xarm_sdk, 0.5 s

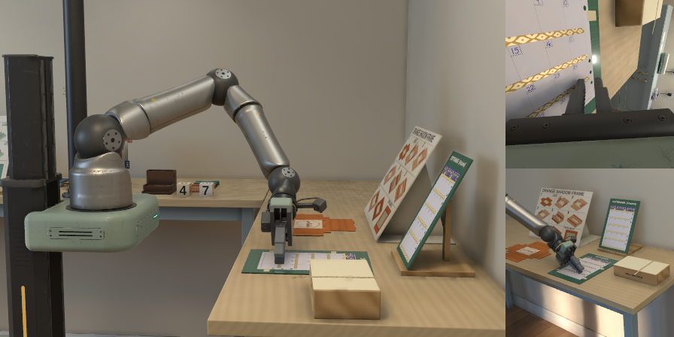R 471 -136 824, -1 -81 -59, 0 -59 81, 13. Camera 545 -1538 1178, -9 99 -12, 100 9 0
arm.set_servo_cartesian([471.2, -136.2, 824.1, 125.8, 0.0, -0.4])
arm.set_gripper_position(99)

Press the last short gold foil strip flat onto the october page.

arm.set_servo_cartesian([471.0, -154.0, 821.5, 125.8, 0.2, -0.4])
arm.set_gripper_position(100)
